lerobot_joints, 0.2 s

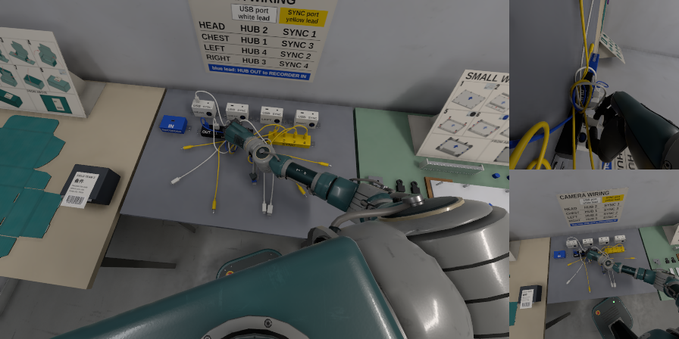R joints 14 28 -46 81 -66 -18 37, 596 -115 48, 83 -31 -46, 43 89 17, 5, tips 17 33 106, 18 60 109, 7 45 63, -10 43 56, -22 42 51. Torso joints 842. Base. Head -18 65. Camera 108 -22 741, 39 -13 -91, -31 -95 0
{"j1.pos": 13.6, "j2.pos": 28.5, "j3.pos": -46.4, "j4.pos": 80.6, "j5.pos": -65.8, "j6.pos": -17.6, "j7.pos": 37.2, "grip.pos": 5, "thumb_x.pos": 16.6, "thumb_y.pos": 32.8, "thumb_z.pos": 106.5, "index_x.pos": 17.8, "index_y.pos": 60.4, "index_z.pos": 108.6, "middle_x.pos": 6.7, "middle_y.pos": 45.1, "middle_z.pos": 62.8, "ring_x.pos": -9.8, "ring_y.pos": 42.7, "ring_z.pos": 56.3, "little_x.pos": -22.0, "little_y.pos": 42.0, "little_z.pos": 51.3, "t1.pos": 842.4, "forward.pos": 0.0, "left.pos": 0.0, "turn_left.pos": 0.0, "pan.pos": -18.1, "tilt.pos": 65.4}

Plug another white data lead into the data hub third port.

{"j1.pos": 13.8, "j2.pos": 28.7, "j3.pos": -47.0, "j4.pos": 80.7, "j5.pos": -64.7, "j6.pos": -18.0, "j7.pos": 36.3, "grip.pos": 3, "thumb_x.pos": 17.6, "thumb_y.pos": 31.3, "thumb_z.pos": 106.0, "index_x.pos": 17.9, "index_y.pos": 61.9, "index_z.pos": 107.1, "middle_x.pos": 6.7, "middle_y.pos": 42.9, "middle_z.pos": 70.6, "ring_x.pos": -9.8, "ring_y.pos": 41.1, "ring_z.pos": 64.0, "little_x.pos": -21.0, "little_y.pos": 40.5, "little_z.pos": 55.8, "t1.pos": 842.1, "forward.pos": 0.0, "left.pos": 0.0, "turn_left.pos": 0.0, "pan.pos": -18.1, "tilt.pos": 65.4}
